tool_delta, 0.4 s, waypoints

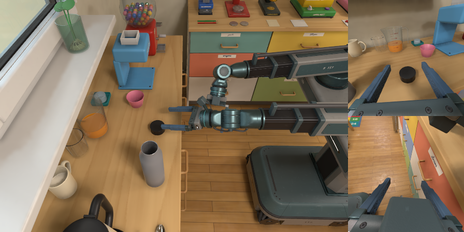R 141 782 618, -19 71 -68, -96 0 27, 80. L -38 680 590, -92 28 28, 29 -1 96, 80. Camera 1573, -2 75 66, 100 2 0

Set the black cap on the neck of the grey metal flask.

R446499555500500500500 L426499522
